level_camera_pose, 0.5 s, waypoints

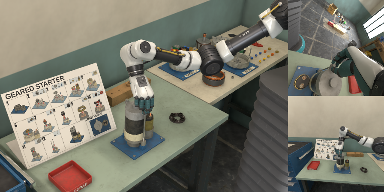R 49 901 1257, 0 100 0, 44 0 -90, 5, tips 15 36 125, 24 57 126, 7 54 126, -10 40 66, -22 39 60. Base. Camera 1107, 3 56 83, 100 -5 0
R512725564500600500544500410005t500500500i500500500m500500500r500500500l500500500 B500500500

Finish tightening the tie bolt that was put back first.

R512725564500600500544500410000t501517495i498489497m499494495r500500494l502500495
